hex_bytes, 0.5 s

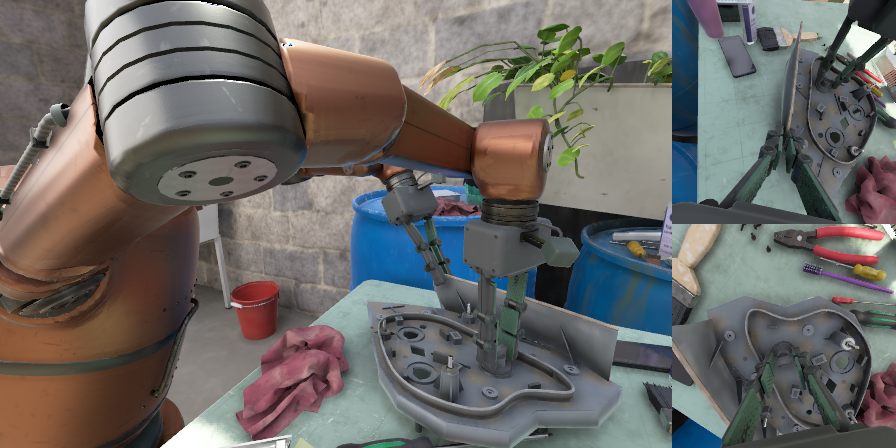R 212 291 413, 0 100 0, -89 0 -45, 31. L 190 259 603, 30 82 -49, -85 -1 -53, 6. Camera 381, -1 24 97, 100 5 0

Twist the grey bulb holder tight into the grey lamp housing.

7FA80880280D7FB9E1FF17FE7FE7FE8018007FFFFE
